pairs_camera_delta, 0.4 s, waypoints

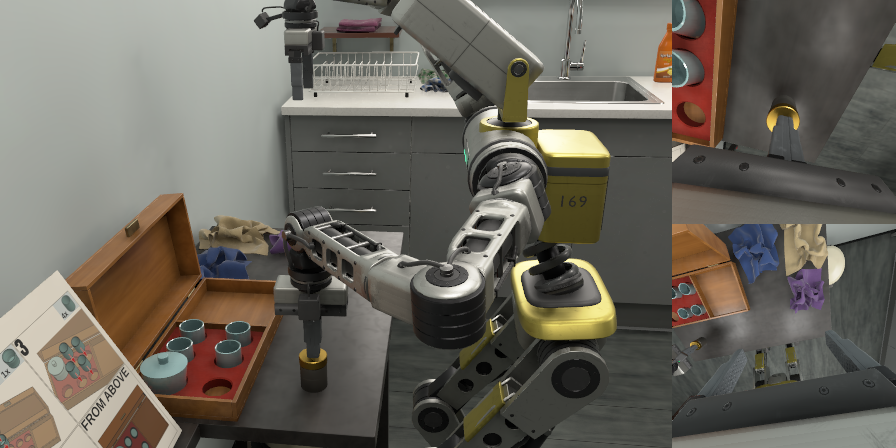R -67 -279 1391, 2 92 38, 13 -38 92, 110. L -36 201 1093, 2 93 38, 100 1 -8, 0. Base. Camera 1452, -3 -92 -38

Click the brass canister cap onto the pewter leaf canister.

R: position x=-2 y=+1 z=-1 rotation rx=+0.1 ry=+0.1 rz=-0.1 | L: position x=+0 y=-6 z=-3 rotation rx=+0.0 ry=+0.6 rz=-0.1 grip=+26 | base forward=+0 left=+0 turn_left=+0.0
